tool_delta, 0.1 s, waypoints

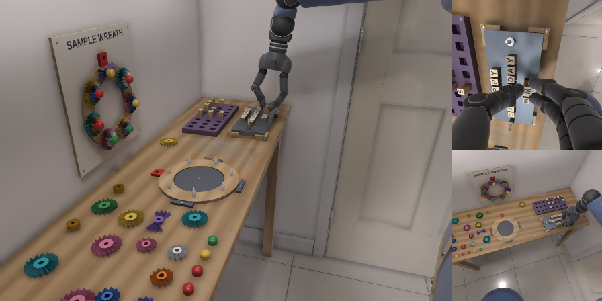R 148 401 1176, -14 99 -9, 95 11 -29, 6, tips 0 -16 177, 15 12 177, -15 15 179. Base. Camera 478, 0 45 89, 100 0 0

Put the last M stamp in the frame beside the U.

R500500503500499495494t500505498i500499499m500492497
